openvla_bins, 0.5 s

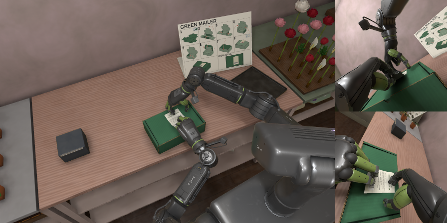R 56 -3 1111, 21 58 79, -98 15 15, 47, tips 15 14 124, 23 75 125, 6 77 124, -10 40 66, -22 39 60. L 65 52 1061, -37 -17 91, 36 88 30, 0, tips 15 -42 124, 24 -53 125, 6 -54 124, -10 -42 56, -22 -42 51. Base. Camera 1806, -6 -60 -80

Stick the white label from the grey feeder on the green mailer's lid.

128 128 128 128 128 128 149 128 128 128 128 132 128 128 130 128 128 128 128 128 128 128 128 128 128 128 128 128 26 128 141 130 130 118 129 128 120 130 128 128 129 128 128 128 128 128 128
